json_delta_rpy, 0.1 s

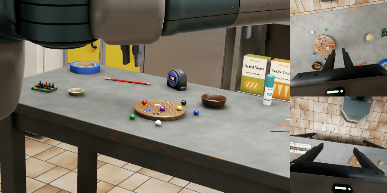R 533 -258 309, 0 0 -100, 0 100 0, 128. L 766 83 143, 12 1 -99, -2 100 1, 29. Camera -398 -642 467, 83 48 -30, 52 -86 5

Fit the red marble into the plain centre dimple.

{"left": {"position": {"x": 5.5, "y": -5.6, "z": -17.8}, "rotation": {"roll": 0.3, "pitch": -1.2, "yaw": 0.2}}}
